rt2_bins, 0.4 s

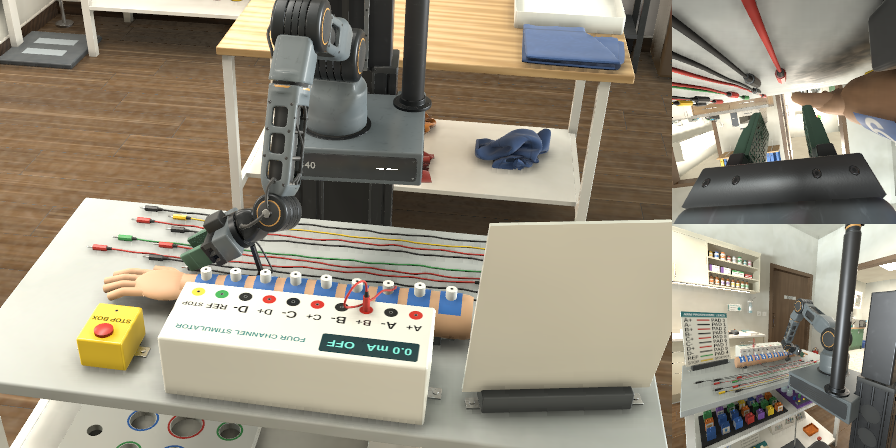R 509 -218 64, -1 -85 -53, 100 -1 0, 44. Base. Camera 1871 183 1035, -83 -8 -54, -10 99 0

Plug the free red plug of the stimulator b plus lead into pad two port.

0 132 127 116 128 128 132 202 128 128 128
